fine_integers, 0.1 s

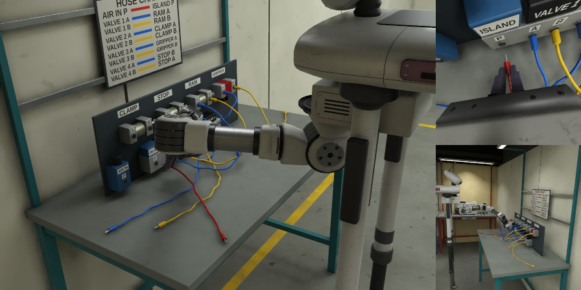R 853 -134 68, 49 -1 -87, -2 -100 0, 12. Base. Camera -109 935 769, 53 -75 -41, -83 -56 -4
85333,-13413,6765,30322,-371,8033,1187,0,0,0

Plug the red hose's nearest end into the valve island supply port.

85613,-13405,6527,30299,-405,8048,1,6,0,0
